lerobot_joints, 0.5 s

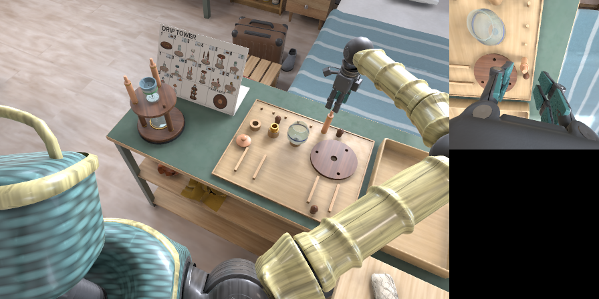R joints 119 61 47 81 107 76 -39, 782 -596 200, -1 0 -100, 79 -62 -1, 51. Torso joints 688. Camera 0 -215 1065, 54 3 -84, 3 -100 -2
{"j1.pos": 118.6, "j2.pos": 61.5, "j3.pos": 47.1, "j4.pos": 81.4, "j5.pos": 106.5, "j6.pos": 75.9, "j7.pos": -39.0, "grip.pos": 46, "t1.pos": 687.9}

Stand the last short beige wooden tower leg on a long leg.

{"j1.pos": 117.9, "j2.pos": 61.4, "j3.pos": 46.9, "j4.pos": 81.5, "j5.pos": 106.3, "j6.pos": 74.9, "j7.pos": -38.9, "grip.pos": 46, "t1.pos": 687.9}
